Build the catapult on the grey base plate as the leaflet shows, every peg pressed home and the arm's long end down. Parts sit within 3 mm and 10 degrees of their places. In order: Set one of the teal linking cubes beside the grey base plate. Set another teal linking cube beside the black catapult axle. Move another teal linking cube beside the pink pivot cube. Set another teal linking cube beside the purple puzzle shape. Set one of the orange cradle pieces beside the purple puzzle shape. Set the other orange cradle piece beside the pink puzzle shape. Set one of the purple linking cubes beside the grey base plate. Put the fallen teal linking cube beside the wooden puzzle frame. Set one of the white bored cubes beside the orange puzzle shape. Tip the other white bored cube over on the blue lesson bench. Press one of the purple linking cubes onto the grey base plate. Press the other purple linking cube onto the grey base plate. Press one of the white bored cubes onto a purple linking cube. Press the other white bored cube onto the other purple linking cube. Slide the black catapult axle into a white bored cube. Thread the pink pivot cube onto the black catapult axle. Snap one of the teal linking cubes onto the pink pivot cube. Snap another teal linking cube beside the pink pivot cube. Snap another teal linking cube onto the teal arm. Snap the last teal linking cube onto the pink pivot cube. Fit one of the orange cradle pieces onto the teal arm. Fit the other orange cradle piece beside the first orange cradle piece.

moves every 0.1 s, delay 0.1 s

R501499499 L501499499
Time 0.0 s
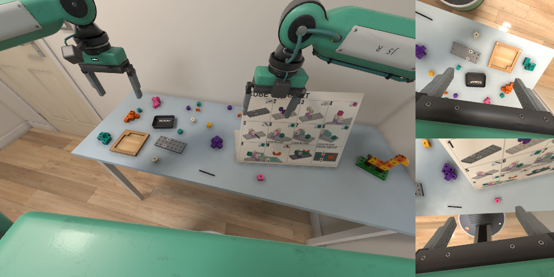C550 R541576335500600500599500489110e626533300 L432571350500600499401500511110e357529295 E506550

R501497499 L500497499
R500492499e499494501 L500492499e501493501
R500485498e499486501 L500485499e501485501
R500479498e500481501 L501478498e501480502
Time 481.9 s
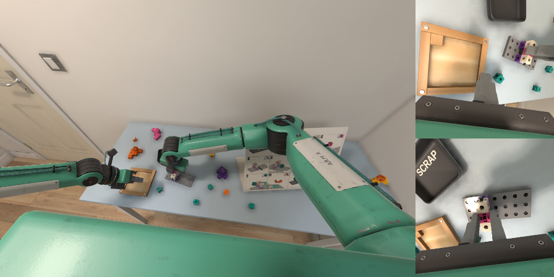C550 R461668335491599506594510468020e556586324 L425662321543587525590459485000e339561262 E506550

R500499499497500490500
hold
hold
hold
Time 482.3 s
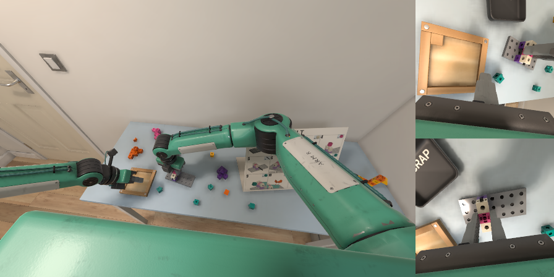C550 R461668335503600502594497467020e547584323 L425662321543587525590459485000e340561262 E506550

hold
hold
R500499499500500500512
R501499499
hold
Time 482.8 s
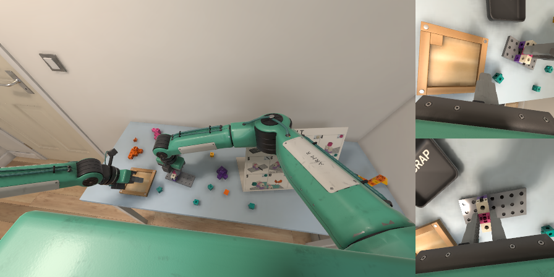C550 R460668335503600502594498467020e547584323 L425662321543587525590459485000e340561262 E506550

hold
hold
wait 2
R501497499
R501486498500499500500
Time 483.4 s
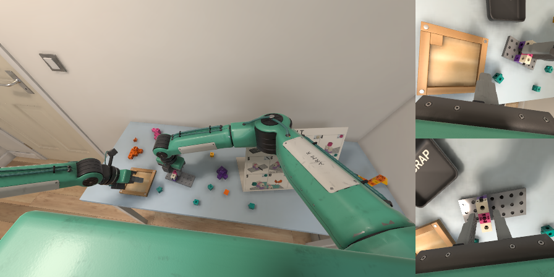C550 R461668335503600502594498467032e547584323 L425662321543587525590459485000e340561262 E506550

R502473496500497501500
R507459492501491504500e516476508
R513451487502483506500
R519454482503475508500
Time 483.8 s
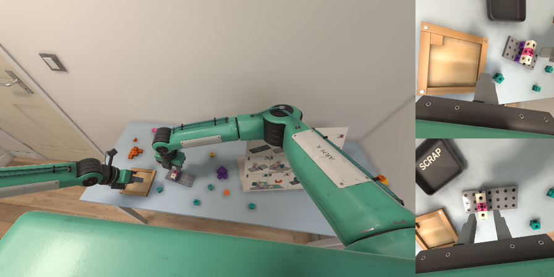C550 R462654333499600503597502477032e551577325 L425662321543587525590459485000e340560262 E506550

R522463478505469510500
R523475476506467511500
R523486476508467510500e542492497
R523495476510468510500e540495495
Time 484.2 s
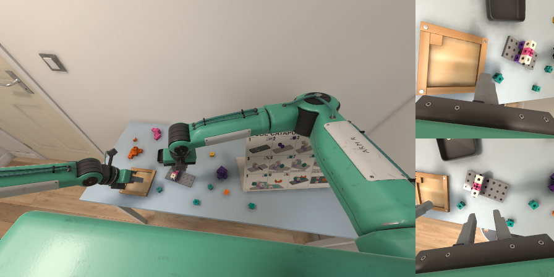C550 R471640324482598507596516523032e569569327 L425662321543587525590459485000e339561262 E506550

R523502476511469510500e540499493
R524510475512469509500
R523515476513469508500
R523524476515470508500
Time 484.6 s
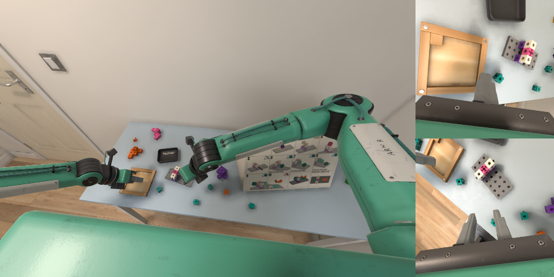C550 R481642313464593511571520567032e587568324 L425662321543587525590459485000e339561262 E506550

R522532477516472509500
R520540479515475508500
R517543482514479506500e522529483
R512537487511486504500e514524487
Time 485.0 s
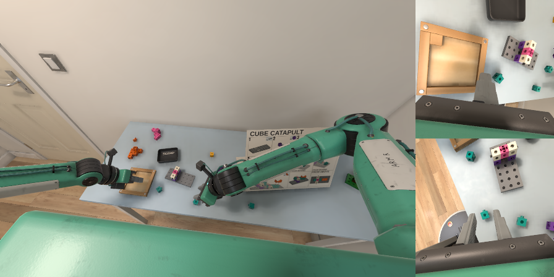C550 R489658304448585513536507593032e602578317 L425662321543587525590460485000e339561262 E506550

R507527492507492502500e509520490
R504515496503496501500e503510495
Re501502499
hold
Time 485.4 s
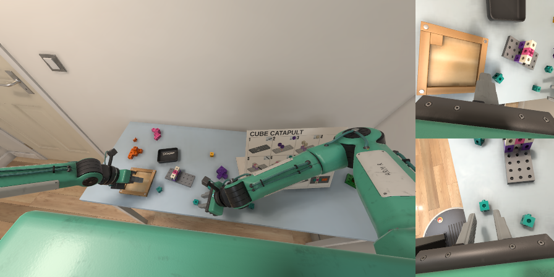C550 R492668301444582514524500597032e606587312 L424662321543587525590459485000e339561262 E506550

hold
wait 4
R500499500
hold
hold
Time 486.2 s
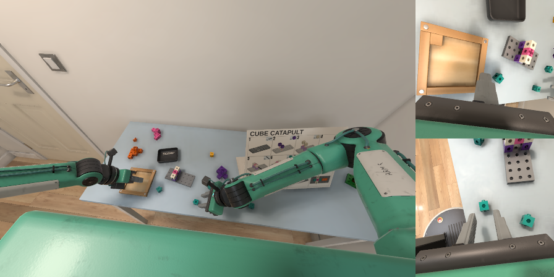C550 R492668302444582514525500597032e606587313 L425662321543587525590459485000e339561262 E506550

hold
R494509500500500499500
R488519501500499499500
R487521501501499499500
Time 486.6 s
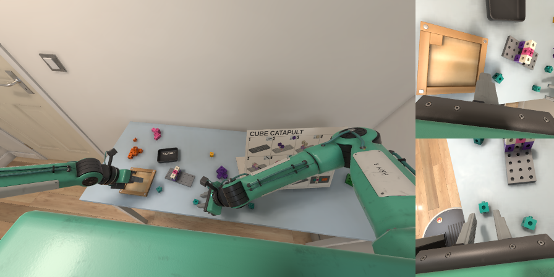C550 R491669302445582514525500597032e604588313 L424662321543587525590460485000e339561262 E506550

R490516501
R495508501
R499502499
R501500499
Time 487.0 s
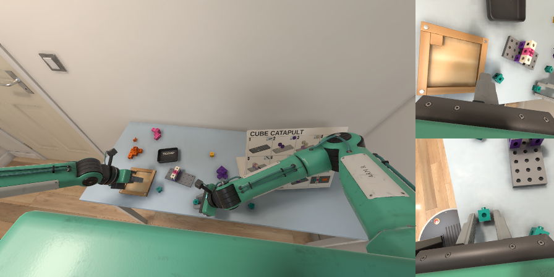C550 R486677303445583514524499597032e599594313 L425662321543587525590459485000e339561262 E506550

hold
hold
R501499499500500500468
hold
hold
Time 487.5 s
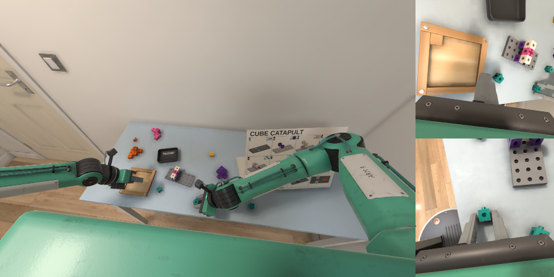C550 R486677303445583514524499597019e599594313 L425662321543587525590459485000e339561262 E506550

hold
R501493500 L503494500498497500500
R501481499 L507484503494492501500
R495478509499501500500e495478510 L512478506490484502500e502500513
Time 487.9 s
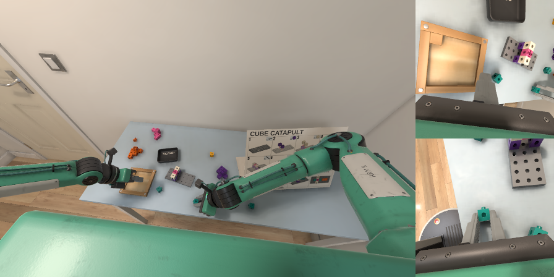C550 R487675303445583514524499597019e599593314 L425660321542587524591459489000e339561262 E506550

R486483527498503501500e485475515 L518478509486477503500e508502525
R478489543498504502500e478477516 L521484511484473503500e511503539
R474490550497506502500e474480515 L522489514485471504500
R475491547497506502500e473482513 L523494513485470505500
